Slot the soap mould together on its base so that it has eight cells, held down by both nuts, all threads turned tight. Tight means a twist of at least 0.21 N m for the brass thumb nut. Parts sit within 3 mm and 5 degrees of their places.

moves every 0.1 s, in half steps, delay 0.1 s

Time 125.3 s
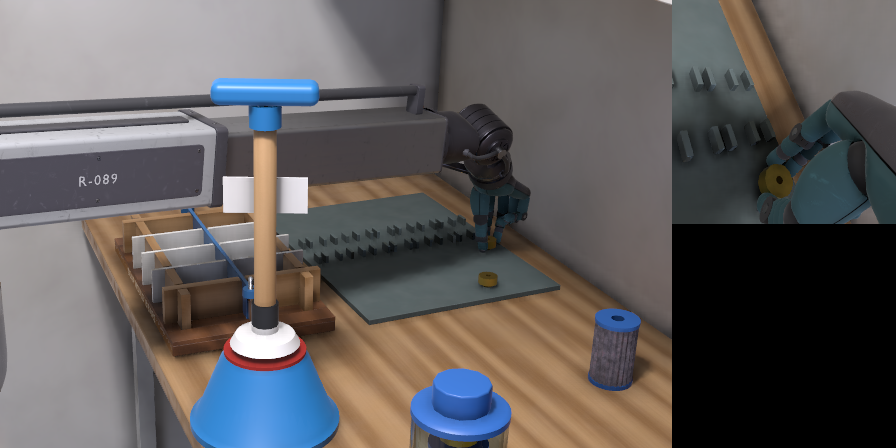C522 R566669652501600500543500590022t515527623i524563623m506565623r491531579l482532571e536616611

R502496498t501516494i499492498m500493496l502499496
R500480498t501514495i499492498m499492497r500499496l502499496
R498458500500496500500t501514496i498491498r500499496l502499496
R488432498500488500500r500499496l501499496
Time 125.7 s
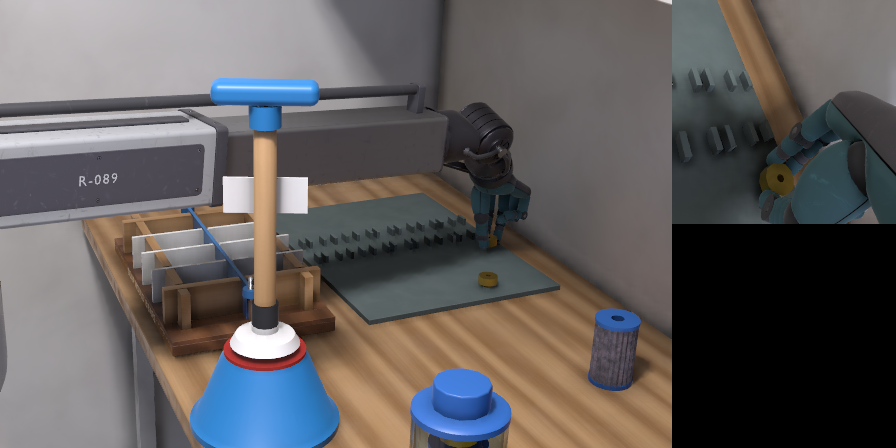C522 R566668652501600500543500590020t515529621i524563623m506565622r492530575l483531567e536615611

R474414498500482500500r500499496l501499496
R448414497500476502500i499492498r500499496l501500497
R424428498500470502500r500499496l501500497
R403454499500466502500r500499496
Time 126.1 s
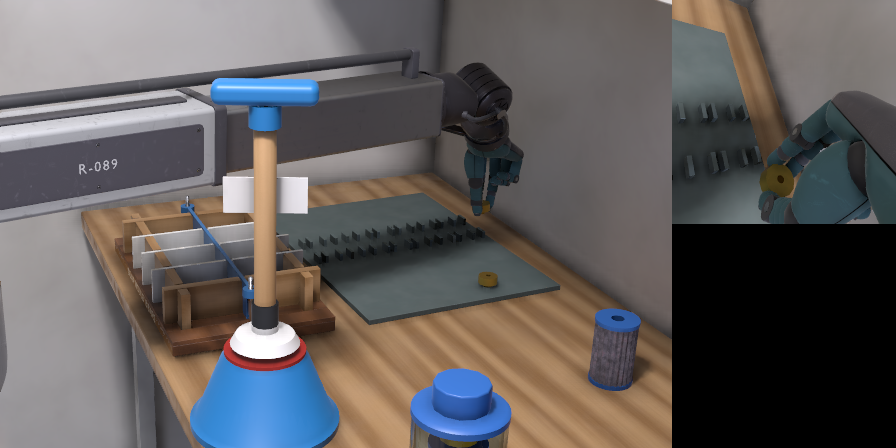C522 R558651652501600500530500595019t515529622i524563623m505564622r492529571l484530561e531598610

R393478500502464502500
R389492499502464502500r500499496l500501499
R389498497500462502500
R389500497500462502500
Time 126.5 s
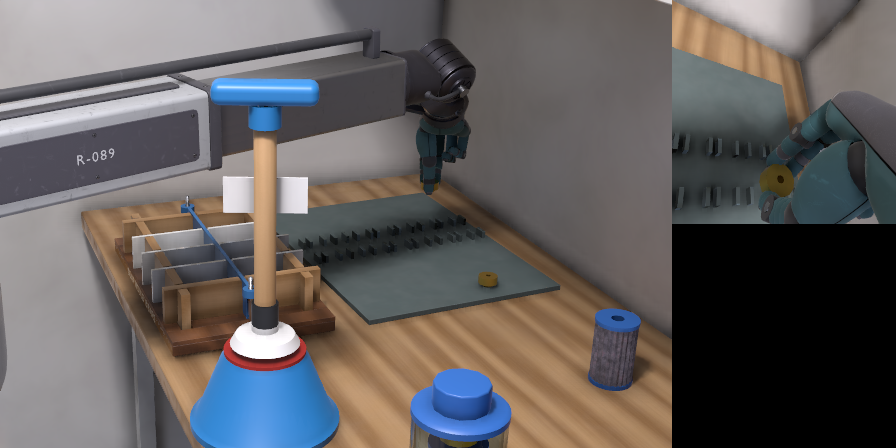C522 R536646653501600501505499600019t515529622i524562623m505564622r492528567l484530559e517596609

R389500497500460502500r500500497l500501499
R389500499500460502500
R391500499500460502500
R389500499500460502500
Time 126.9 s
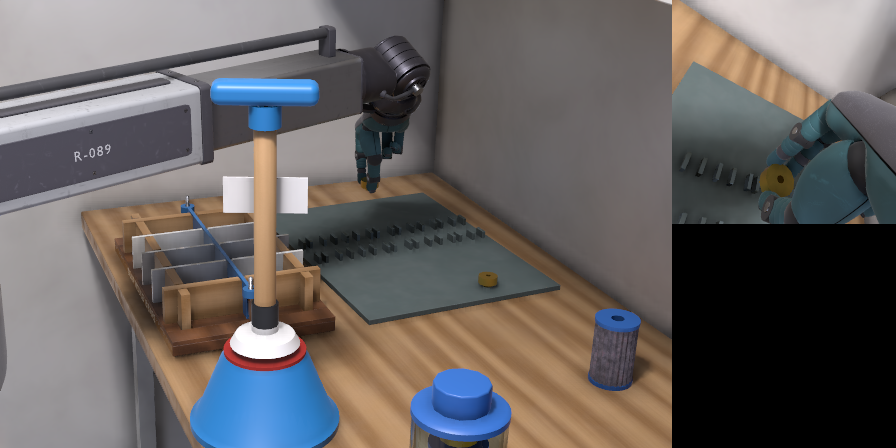C522 R516646653501600500481500598019t515529622i524562623m505564622r492528565l483531557e506596609

R389502497500462502500
R389502499500464502500r500501498
R389500499500464502500
R389500499500466502500
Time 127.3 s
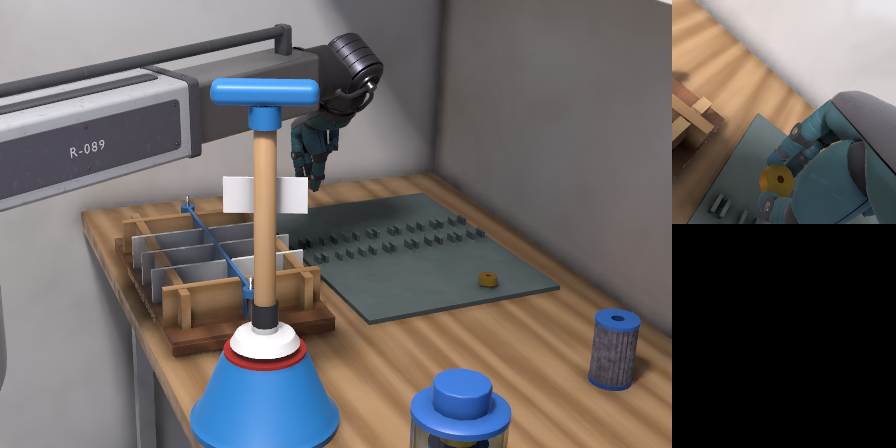C522 R490646653500600501452500588019t515529622i524562623m505564622r492528564l483531557e487596611

R395500498500470502500
R407502498500476502500
R421500499500482502500
R439500500500486502500
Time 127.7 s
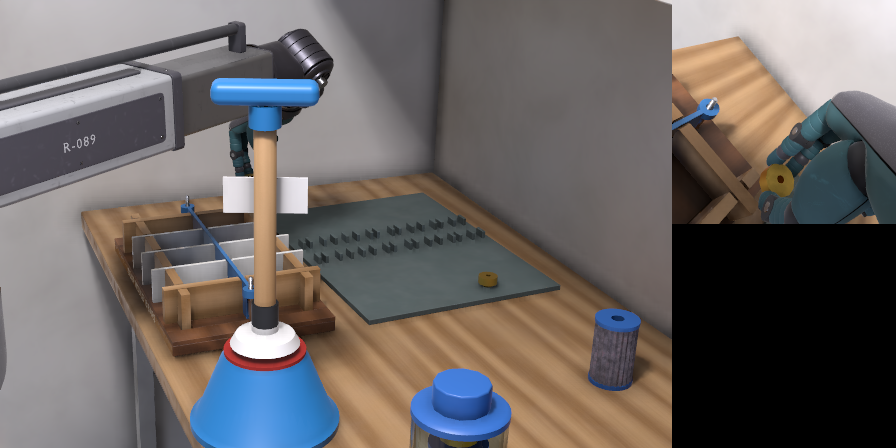C522 R471646653500600501437500578019t515529622i524562623m505564622r492529564l483531557e476596613

R456500498500490502500
R478500497
R494500499
hold
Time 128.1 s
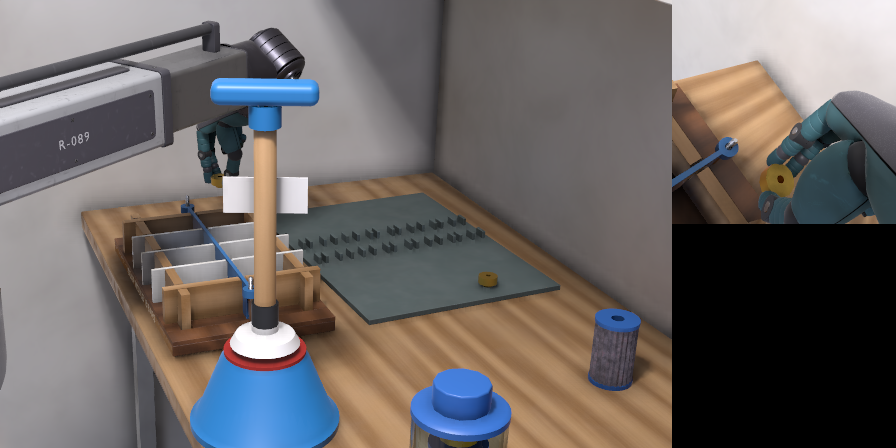C522 R461646653500600500431500573019t515529622i524562623m505564622r492529564l483531557e469596614

hold
B499500500
B491500500
B477500500
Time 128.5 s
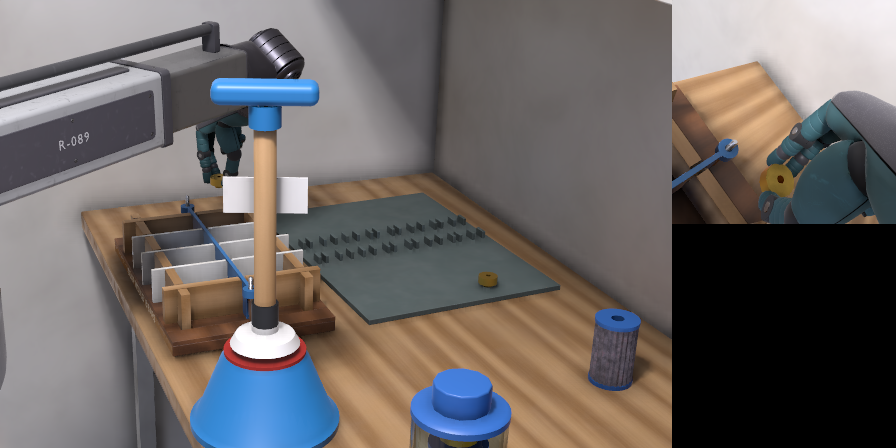C522 R461646653499600500432499573019t515529622i524562623m505564622r492529564l483531557e469596614

B467500500
R495494495500500498500 B469500500
B482500500
hold
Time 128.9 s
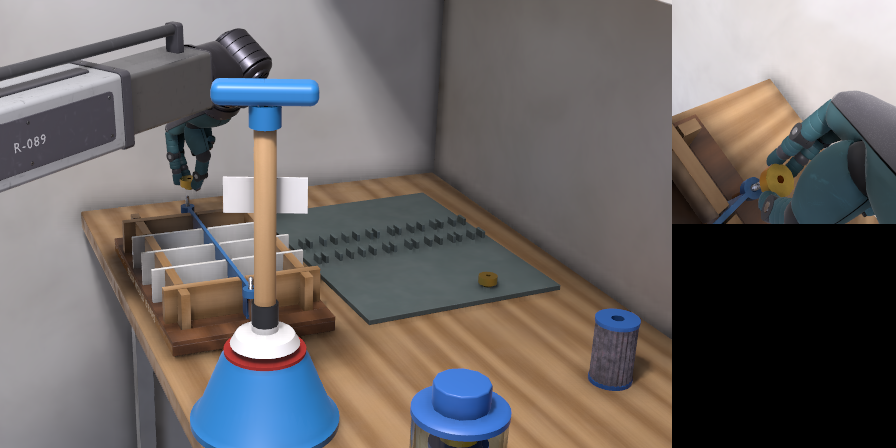C522 R449646649500600500431500573019t515529622i524562623m505564622r492529564l483531557e458596610

R510504501
hold
hold
hold
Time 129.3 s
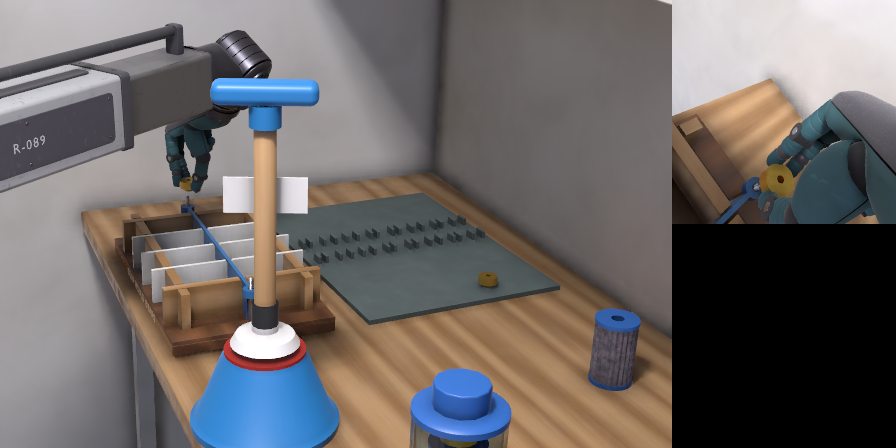C522 R450646649500600500432500573019t515529622i524562623m505564622r492529564l483531557e457596610

hold
Rt502515495m501494498
hold
hold
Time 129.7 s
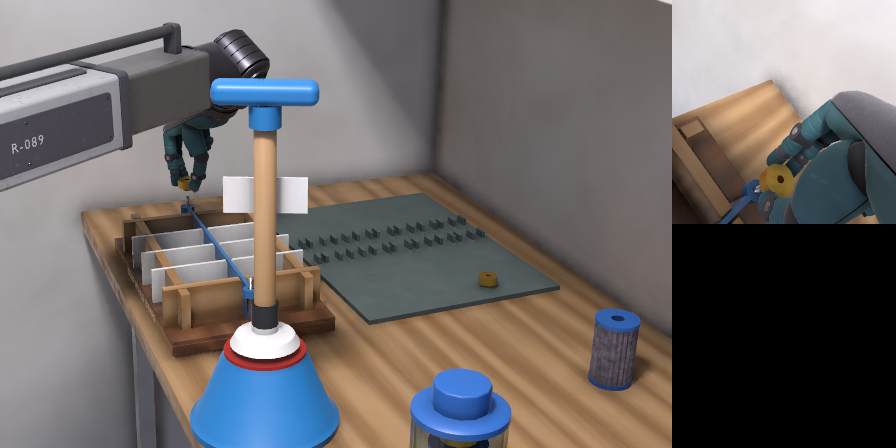C522 R450646649500600500432500573020t515529622i524563623m506564623r492529564l483531557e457596610

R502508500
R500516502
R500512502
hold
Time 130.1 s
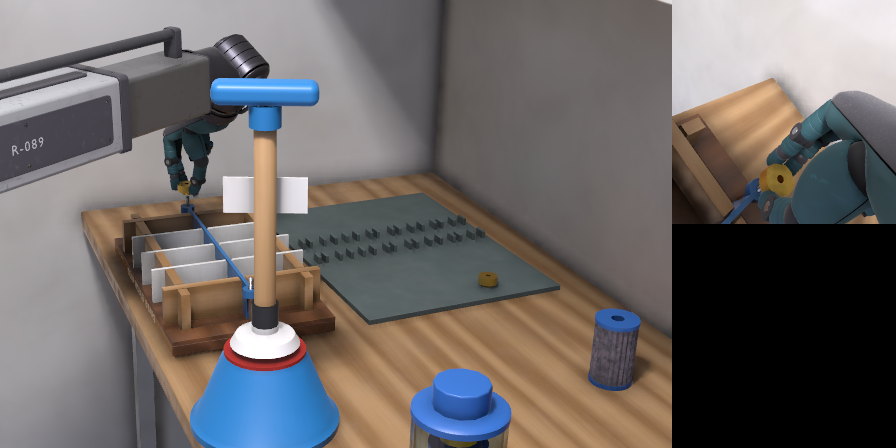C522 R449649649500600500431500573020t515529622i524563623m507564623r492529564l483531557e457598610

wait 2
R502500500
R504502501
R502506498
R502510498
R502512498
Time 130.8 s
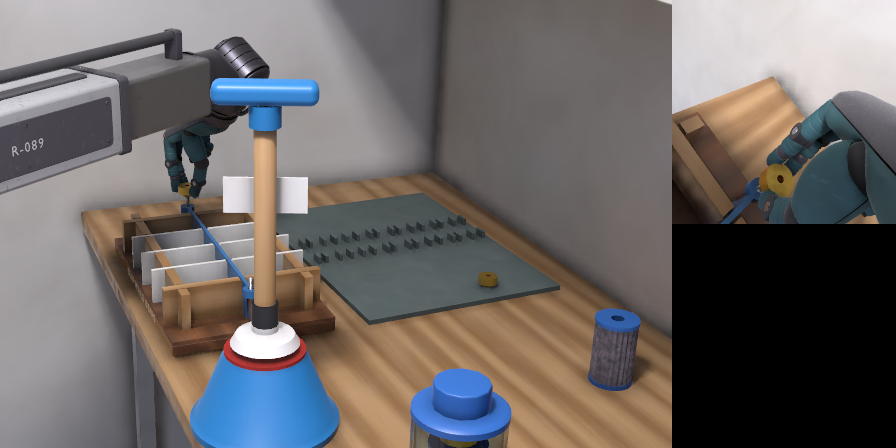C522 R449650649500600500432500573020t515529622i524563623m507564623r492529564l483531557e457599610

R502512498
R502510498
R502508500
R502508500
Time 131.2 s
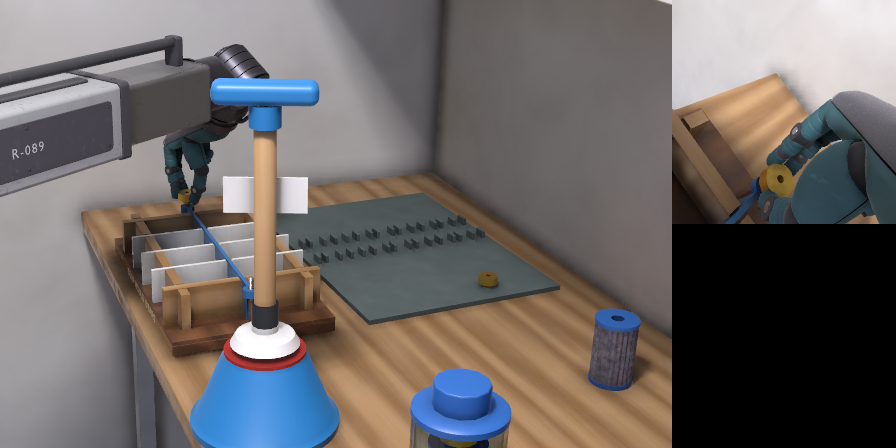C522 R449652649500600500432500573020t515529622i524563623m507564623r492529564l483531557e457601610

hold
R502498500
hold
hold
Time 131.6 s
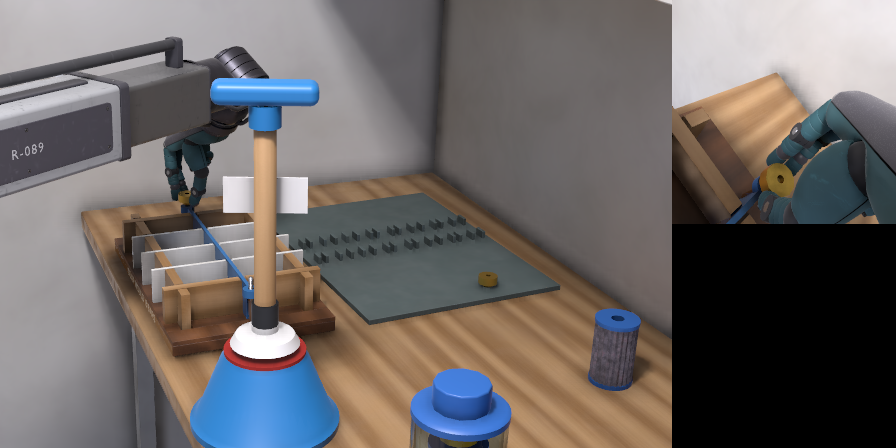C522 R449652649500600500432500573020t516529622i524562623m507564622r492529564l483531557e457601611

R502500498
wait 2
R502500500500546500500t502518494i498491498m499492498
R502500500500590500500t502519493i498490498m499492497
R500500498500612500500t502520493
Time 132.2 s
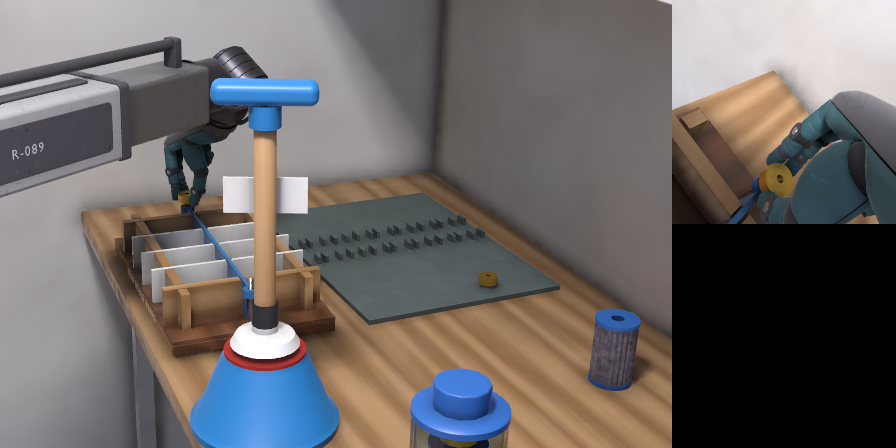C522 R449652649500600500440500580019t516529622i524562623m507564622r492529564l483531557e455601608

R502500500500616500500m500492497
R502500498502616498500
R502500498502616498500
R502500498502614498500
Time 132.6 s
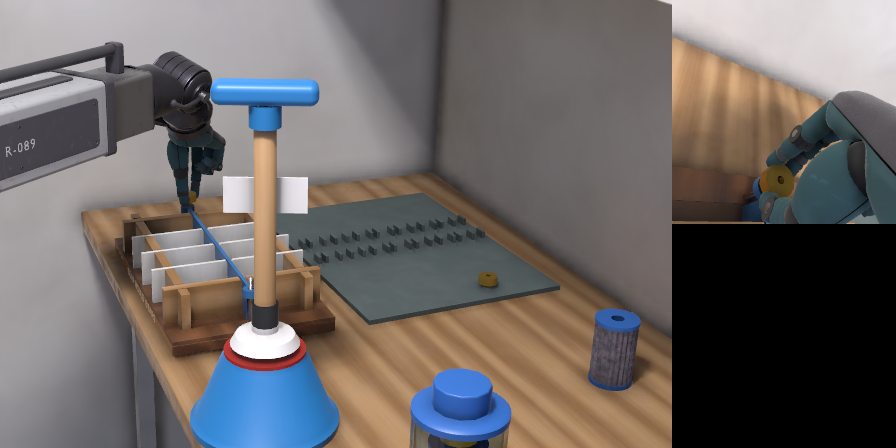C522 R449652649499600499516501599019t515529622i524562623m507564623r492529564l483531557e437601599

R502498500500614498500
R502498500500616498500
R502498500501616496500
R502498500501616496500
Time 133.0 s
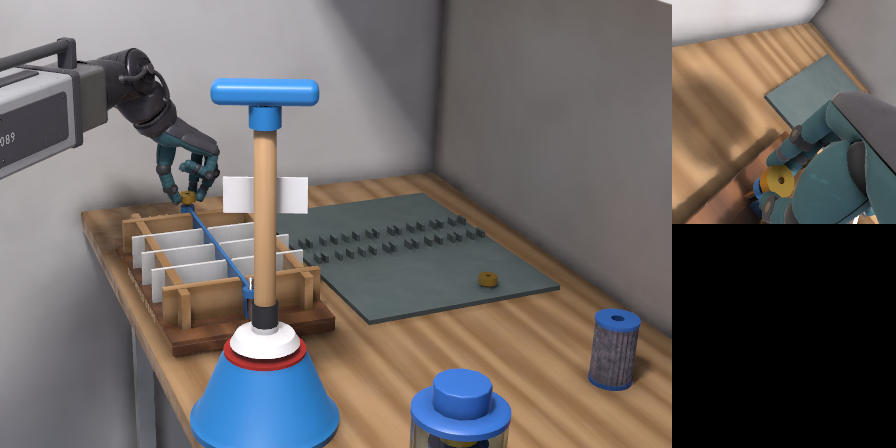C522 R449652649499600500588501547019t514529622i524562623m507564623r492529564l483531557e418601611

R502498500500616498500t505520493m499490497
R502498500500616500500
R502498500498608500500t504515495i498493498m499493497
R502496500498568500500t501505499i499498500m500498499r500500499
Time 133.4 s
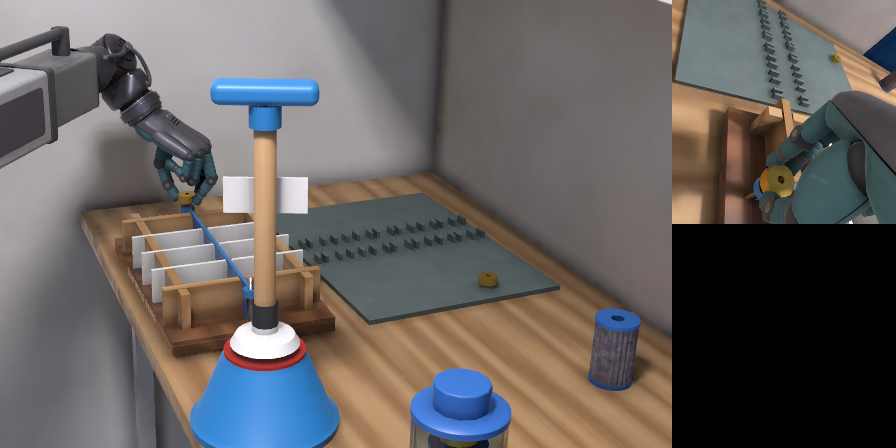C522 R449653649500600501597501478019t514529622i524562623m506564623r492529564l483531557e415601626

R502496500498520500500t499500500i500501500m501501500r500500501
R502498500500460500500t500499500r499500500
R502498500500416502500t500499500m501501500r500500499
R502498498498392500500i500501500r500500499
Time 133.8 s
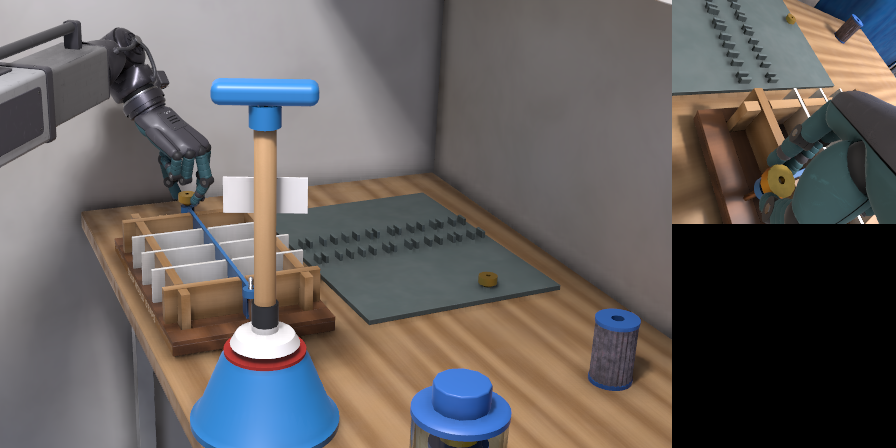C522 R449652650500600500595500469022t514528622i524563623m507566624r492529565l483531557e415601627

R502498498500386500500t500497499i500503500m500503499
R502500498500384500500t500495499i500509500m499505499r500500503l500500503
R503500496502386500500t500496500i500507500m499504500r500499505l500500504
R503500496502386500500t501499500m500502500r499501509l500500509
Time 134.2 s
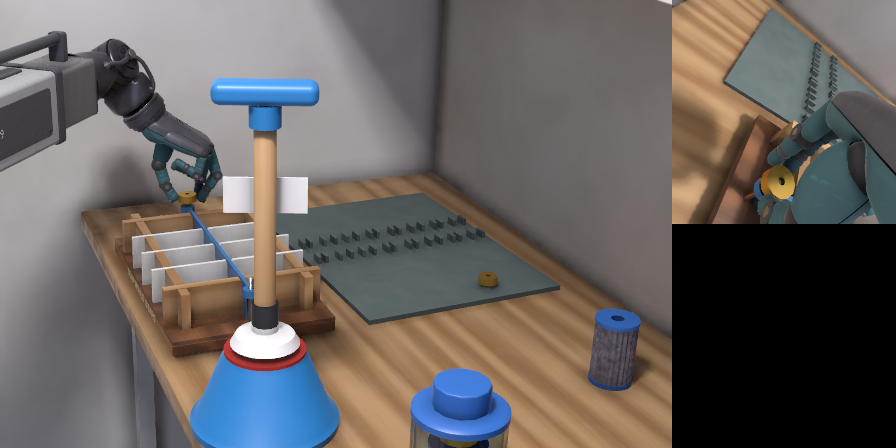C522 R449652650499600499593501537028t514525621i524567623m507569623r492529565l483531557e418601612

R502498498502384500500i500500499
R502498498502384500500i500499500l499501508
R502498498502384502500r500501503l499501506
R502500498502384502500r500501503l500501505
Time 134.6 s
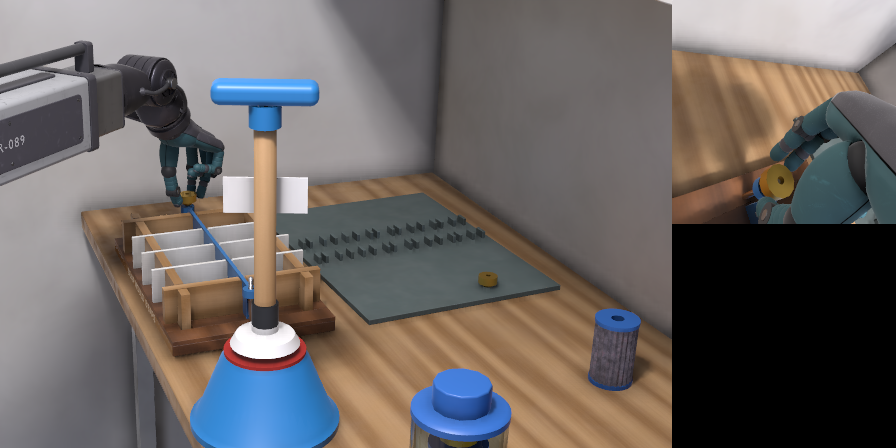C522 R449652649500600499537501593032t515524621i524570623m507571623r492530574l482531566e431601600

R504498501502384502500i500499500m500498500r500502503
R504498501500384502500t500504501i500495500m500495500
R504498501500392502500i500494500l500501501
R502498498501430504500t500504500i500494499m500495500
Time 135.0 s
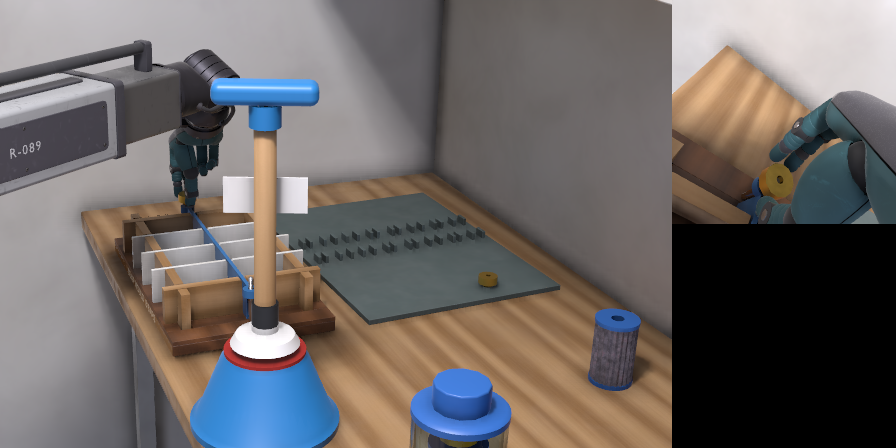C522 R449652649501600499457501590030t515524622i524569623m507569623r492531578l482532570e450601605

R502498498499472504500t500499500i500493499m500495500
Ri500496499m500495500
Rt500499500i499500500m500495500
R502500498500508500500t500507499i499498500m499498499r500499499l501500500
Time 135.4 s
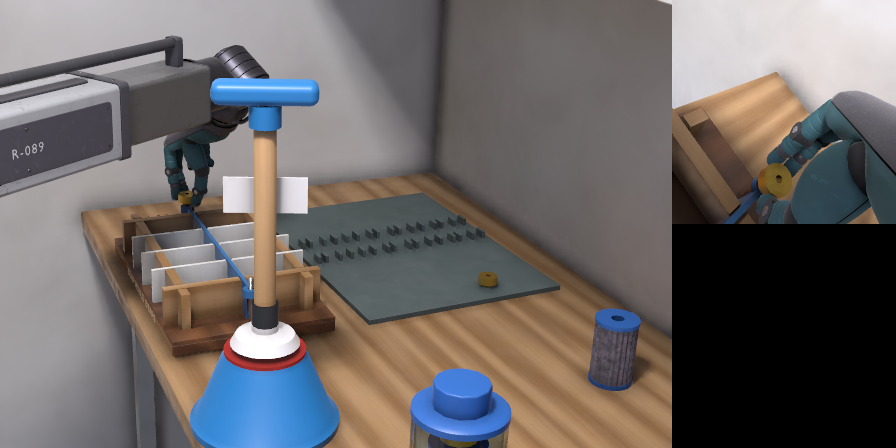C522 R449652649500600500432500573023t515525622i524564623m507564623r492532578l482532571e457601611

R502500498500546500500t501514496i499494499m499495497r500499496l501499497
R502500498500586500500t502521493i499490497m499491495l502499496
R502498498502610500500t503518494i499491498m500492497r500499496
R500498498502614498500t504518494i498491498m500491497r500499496l502499496
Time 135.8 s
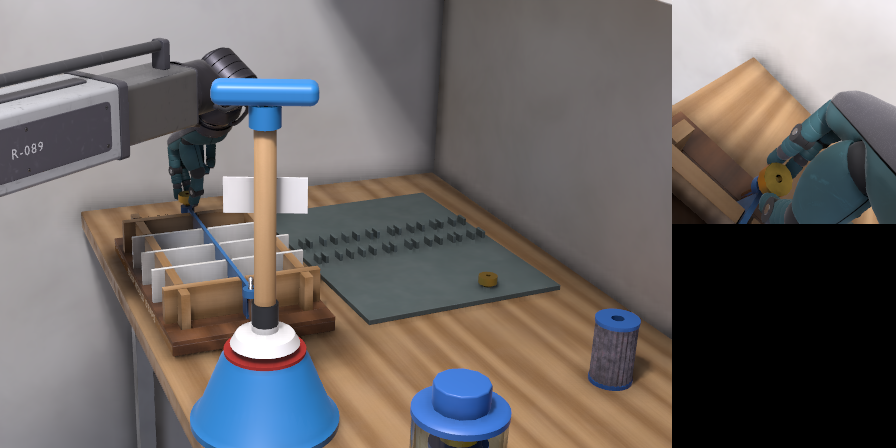C522 R450652649500600499457501590019t514528622i524563623m506562622r492531576l482532568e451601605

R500498498502616498500r500499496l501499496
R500498500502614498500i498490497m499491496r500499496l501499496
R500498500502616498500r500499496l501499496
R500498500502616498500r500499496l501500496
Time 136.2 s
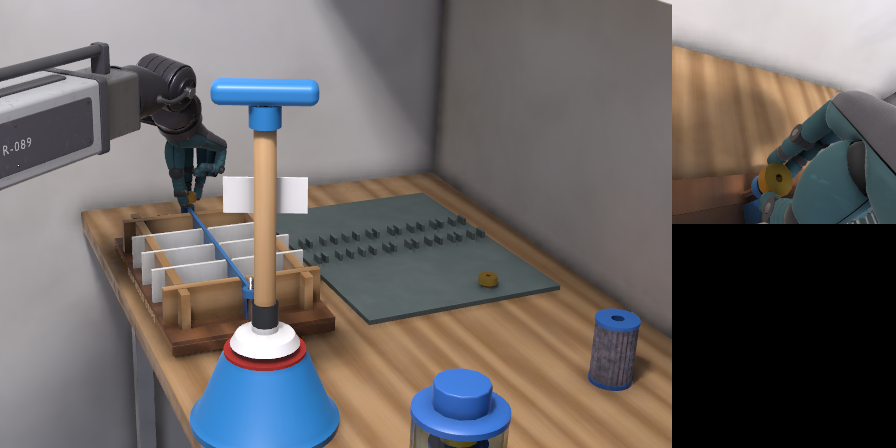C522 R450652649499600499536501593019t514529622i523563623m506562623r492530572l483530563e432601599

R502496502502614498500r500499496
R502496502500614498500m500492497r500499496
R502496502500616498500r500499496l500501498
R502496502500616498500
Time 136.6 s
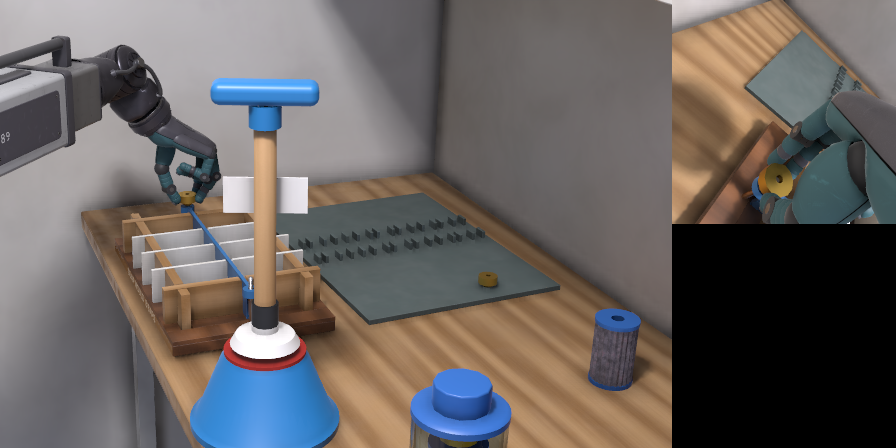C522 R450653649499600500596501529019t514528622i523563623m506562622r492528568l484530559e416601615

R502496502500616498500
R501494504498608498500t504514495i499493498m500494497
R503494505498568500500t501505499i500498500m500498499r500501500
R503496505498518500500t500499500i500501500m500500499r500500501
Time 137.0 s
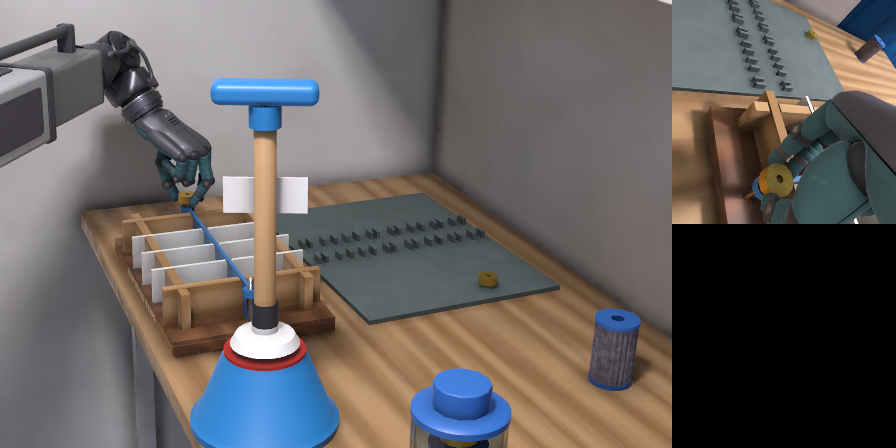C522 R449653649500600501589500454020t513529621i523563623m506563623r492528566l483531557e417601634

R504496503500460500500m500499500
R504498501500416500500t502499500i500501500m500500499
R502498498498394500500t501499500
R500500498498386500500t501497500i500503500m500502500
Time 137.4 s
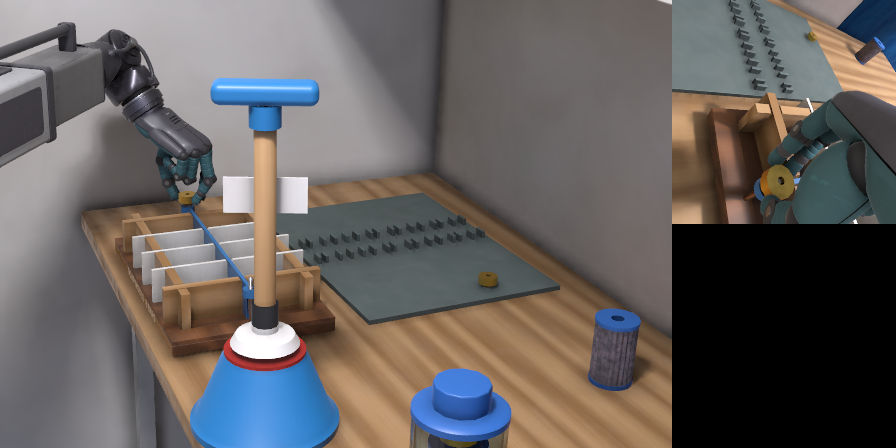C522 R450652649500600500599500487024t513527622i524565623m506565623r492528567l483531557e415601622

R500500500500384500500t500496500i500503500m500503500
R502500498502386500500
R502500498502386502500t500499500i500502500m500503500r500501503l500499504
R502500498502386502500t501501500i500502500m500503500l499500505
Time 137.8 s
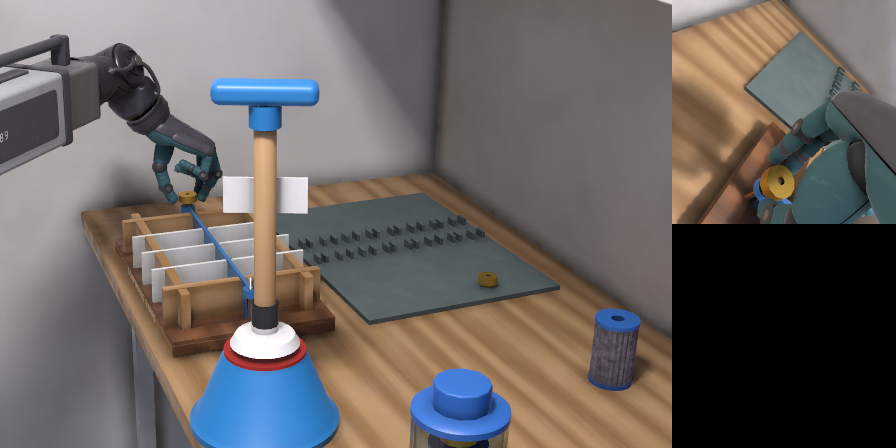C522 R449652649500600499583501555029t513523622i524568623m506568623r492528567l483531557e420601607

R502498498502384502500i500502500r499502506l499500505
R502498498502386500500r499502505l499501509
R502498500502386502500t501501500i500501500r499502506l500501507
R502500500502384502500t501502500i500499500m500499500r499501506l500502507
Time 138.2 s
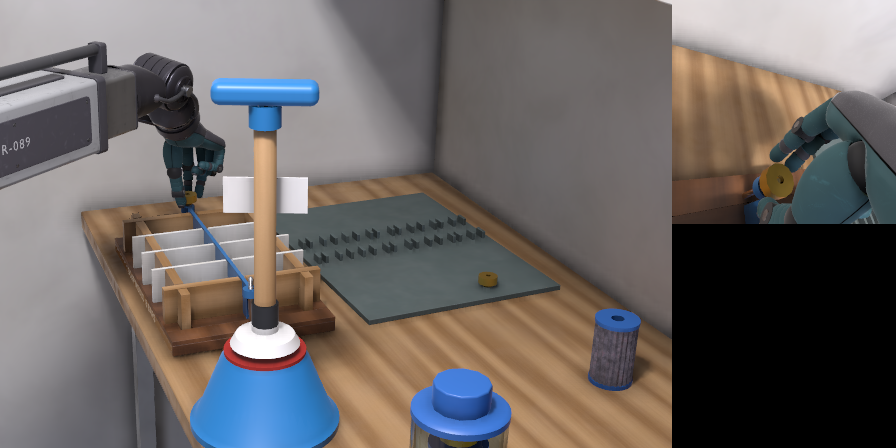C522 R449652649501600499517501599031t514524622i524570623m506570623r492530572l482531564e436601599

R504498501499384504500t501505500i500496500m500495500
R504498499499392504500
R502498498499430504500t500504500i500495500m500495500
R502498498499470504500t500499500i500495500m500495500
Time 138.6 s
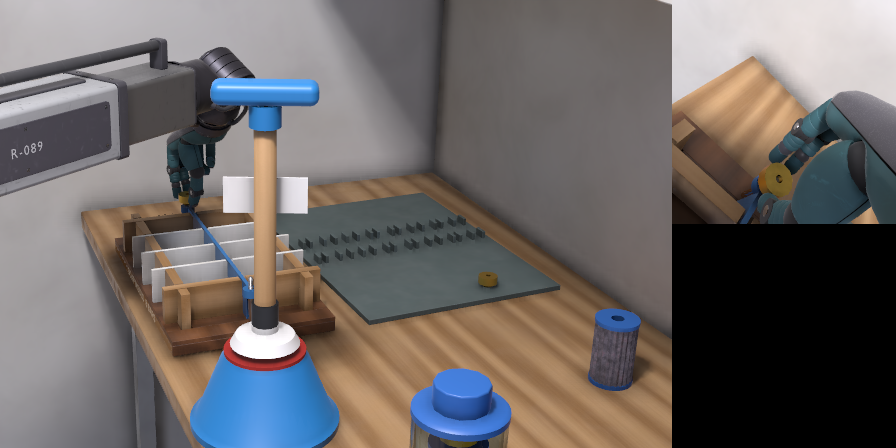C522 R450652649501600500441501581025t515527622i524567623m506567623r491531579l482532570e454601608

Ri500499500m500495500
R502500500t500505498i500498499m500498499r500500499
R502500498500508500500t501513496i499494498m500495497r501499496l501499498
R502500498500546500500t502518495i499492498m500493497l501499496
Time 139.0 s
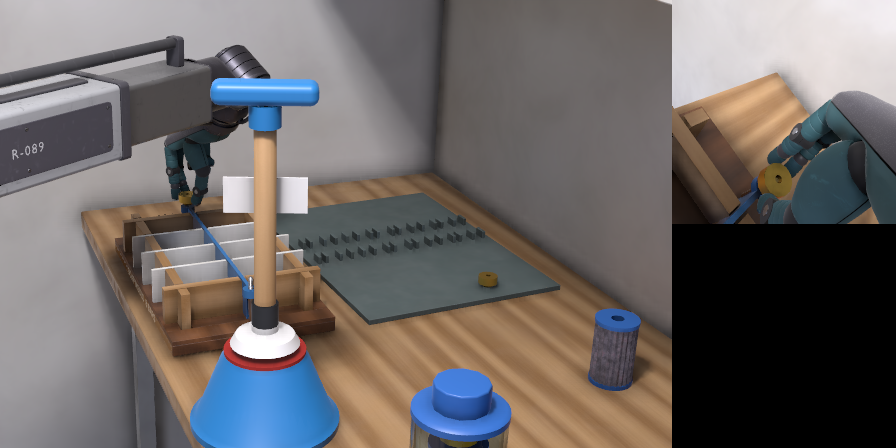C522 R450652649500600500431500573023t515527622i524565623m506564623r491531579l482532570e457601611

R500500498500588500500t501513497i499494499m500494498r500499496l502499496
R500498498500610500500i498493499r500499496l502499496
R500500500502614498500t502514495i498492498m500493497r500499496l501500496
R502500500502616498500t504516495i498491498m500492497r500499496l501499496
